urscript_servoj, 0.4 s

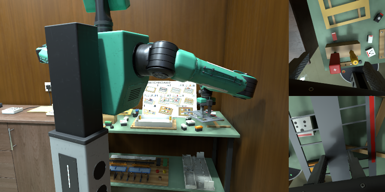R joints 65 44 -75 83 73 -85 -8, 653 -311 79, 0 0 -100, 71 -71 0, 40. L joints 104 69 -91 104 98 -100 35, 538 423 346, 0 0 -100, 0 -100 0, 110. Torso joints 668. Base. Camera -608 -531 459, 87 46 -20, 46 -89 -2
servoj([1.1329, 0.7760, -1.3023, 1.4489, 1.2663, -1.4864, -0.1411]) # right
rq_move(162) # right
servoj([1.8170, 1.2081, -1.5923, 1.8141, 1.7070, -1.7498, 0.6173]) # left
rq_move(0) # left
set_torso([0.668])
set_base([0.000, 0.000, 0.0000])

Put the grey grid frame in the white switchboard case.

servoj([1.1308, 0.6991, -1.3649, 1.6557, 1.2334, -1.5167, -0.3924]) # right
rq_move(214) # right
servoj([1.8160, 1.2076, -1.5930, 1.8138, 1.7060, -1.7487, 0.6171]) # left
set_base([0.000, 0.000, -0.0005])
